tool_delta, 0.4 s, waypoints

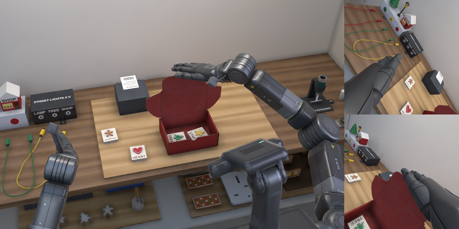R 70 944 1146, -29 95 10, -66 -28 70, 29, tips 56 104 74, 27 144 97, 5 153 102, -17 142 101, -40 123 85. L -252 949 925, 56 31 76, 79 -47 -39, 29, tips 56 -104 74, 27 -143 97, 4 -153 102, -18 -145 97, -39 -121 88. Base. Camera 1986, 0 67 74, 100 0 0

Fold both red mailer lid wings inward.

R501483524496498498501t498501500i500500500m500500500r500503496l500500500 L542530599485490496500t500499500i500500500m500500501r500500500l500498497 B500500500
